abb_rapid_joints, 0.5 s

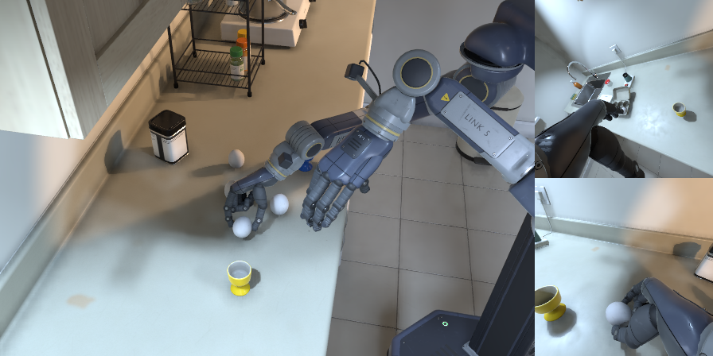R joints 75 47 -75 90 34 -53 62, 583 -382 39, 39 37 -84, 72 -69 3, 23, tips 15 20 124, 15 73 125, 6 44 66, -10 40 59, -21 39 53. L joints -10 105 -69 56 57 -99 58, 566 -102 331, 0 0 -100, -100 0 0, 96, tips 15 12 123, 21 -106 124, 4 -106 125, -13 -107 122, -28 -104 102. Torso joints 630. Camera 1012 372 952, -41 -62 -67, -84 55 0
T_ROB_R: MoveAbsJ [74.8,47.4,-74.5,89.6,33.6,-53.2,62.1], vmax, fine, tool0;
T_ROB_R: g_MoveTo 23.4;
T_ROB_R: Set_thumb [14.6,19.8,124.2];
T_ROB_R: Set_index [15.4,72.6,125.2];
T_ROB_R: Set_middle [6.4,43.8,66.2];
T_ROB_R: Set_ring [-9.7,39.8,58.9];
T_ROB_R: Set_little [-21.1,39.3,53.3];
T_ROB_L: MoveAbsJ [-10.4,105.0,-69.1,55.5,56.5,-98.6,58.5], vmax, fine, tool0;
T_ROB_L: g_MoveTo 96.0;
T_ROB_L: Set_thumb [15.1,12.0,123.1];
T_ROB_L: Set_index [21.1,-105.7,124.2];
T_ROB_L: Set_middle [4.0,-106.2,125.3];
T_ROB_L: Set_ring [-12.5,-106.9,121.5];
T_ROB_L: Set_little [-28.1,-104.4,102.2];
Set_torso [629.5];

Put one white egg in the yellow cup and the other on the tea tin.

T_ROB_R: MoveAbsJ [69.1,55.4,-76.4,92.9,29.2,-58.3,57.1], vmax, fine, tool0;
T_ROB_R: g_MoveTo 8.6;
T_ROB_R: Set_thumb [15.3,30.4,122.2];
T_ROB_R: Set_index [16.4,62.8,123.4];
T_ROB_R: Set_middle [6.5,44.3,63.5];
T_ROB_R: Set_ring [-9.7,41.2,56.7];
T_ROB_R: Set_little [-21.2,40.6,51.7];
